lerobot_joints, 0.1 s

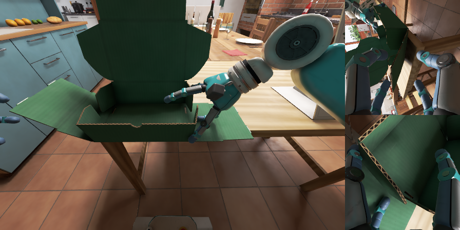R joints 23 22 -31 112 54 -79 49, 391 -45 806, 12 65 -75, 99 -3 14, 126, tips 0 -81 120, 72 0 124, 0 93 111, -41 0 119. L joints -21 53 10 114 118 -63 -37, 313 338 855, 36 -85 -39, -71 2 -70, 66, tips 0 39 123, 40 0 123, 0 -40 123, -40 0 123. Torso joints 415. Base. Head 0 43. Camera 159 0 1013, 73 0 -68, 0 -100 0
{"right_j1.pos": 23.2, "right_j2.pos": 22.0, "right_j3.pos": -31.4, "right_j4.pos": 112.3, "right_j5.pos": 53.6, "right_j6.pos": -78.8, "right_j7.pos": 49.1, "right_grip.pos": 100, "right_thumb_x.pos": 0.0, "right_thumb_y.pos": -80.5, "right_thumb_z.pos": 119.6, "right_index_x.pos": 72.1, "right_index_y.pos": 0.0, "right_index_z.pos": 123.6, "right_middle_x.pos": 0.0, "right_middle_y.pos": 92.6, "right_middle_z.pos": 110.6, "right_ring_x.pos": -40.7, "right_ring_y.pos": 0.0, "right_ring_z.pos": 118.7, "left_j1.pos": -21.4, "left_j2.pos": 52.6, "left_j3.pos": 9.7, "left_j4.pos": 113.9, "left_j5.pos": 117.5, "left_j6.pos": -62.7, "left_j7.pos": -37.4, "left_grip.pos": 52, "left_thumb_x.pos": 0.0, "left_thumb_y.pos": 39.3, "left_thumb_z.pos": 123.0, "left_index_x.pos": 40.1, "left_index_y.pos": 0.0, "left_index_z.pos": 123.1, "left_middle_x.pos": 0.0, "left_middle_y.pos": -40.1, "left_middle_z.pos": 122.8, "left_ring_x.pos": -39.8, "left_ring_y.pos": 0.0, "left_ring_z.pos": 123.2, "t1.pos": 415.3, "forward.pos": 0.0, "left.pos": 0.0, "turn_left.pos": 0.0, "pan.pos": 0.1, "tilt.pos": 43.0}

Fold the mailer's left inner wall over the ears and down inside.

{"right_j1.pos": 23.0, "right_j2.pos": 21.9, "right_j3.pos": -31.6, "right_j4.pos": 111.9, "right_j5.pos": 53.5, "right_j6.pos": -78.5, "right_j7.pos": 48.7, "right_grip.pos": 100, "right_thumb_x.pos": 0.0, "right_thumb_y.pos": -76.2, "right_thumb_z.pos": 121.3, "right_index_x.pos": 71.7, "right_index_y.pos": 0.0, "right_index_z.pos": 123.8, "right_middle_x.pos": 0.0, "right_middle_y.pos": 90.9, "right_middle_z.pos": 112.5, "right_ring_x.pos": -46.6, "right_ring_y.pos": 0.0, "right_ring_z.pos": 119.9, "left_j1.pos": -22.0, "left_j2.pos": 42.5, "left_j3.pos": 7.0, "left_j4.pos": 107.1, "left_j5.pos": 120.7, "left_j6.pos": -65.3, "left_j7.pos": -48.2, "left_grip.pos": 53, "left_thumb_x.pos": 0.0, "left_thumb_y.pos": 39.4, "left_thumb_z.pos": 123.0, "left_index_x.pos": 40.7, "left_index_y.pos": 0.0, "left_index_z.pos": 122.9, "left_middle_x.pos": 0.0, "left_middle_y.pos": -40.2, "left_middle_z.pos": 122.9, "left_ring_x.pos": -39.9, "left_ring_y.pos": 0.0, "left_ring_z.pos": 123.1, "t1.pos": 415.0, "forward.pos": 0.1, "left.pos": 0.0, "turn_left.pos": 0.0, "pan.pos": 0.0, "tilt.pos": 42.9}
